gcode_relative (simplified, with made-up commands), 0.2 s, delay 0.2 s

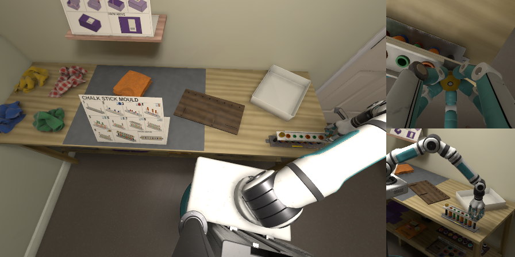R 483 -467 111, 0 0 -100, -40 -92 0, 22, tips 0 -19 146, 19 -6 146, 12 14 146, -11 16 146, -19 -5 146. Base. Head 12 64. Camera 3 196 895, 43 9 -90, 21 -98 0

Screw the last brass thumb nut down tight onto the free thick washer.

G91 G1 X0.0 Y0.0 Z0.0 A-0.2 B0.0 C-6.9 S7.3
M100 (index) -1.1 1.1 -0.4
M100 (middle) -0.7 -0.4 -1.5
M100 (ring) -0.4 -1.1 0.0
M100 (little) 0.9 -1.0 -1.0
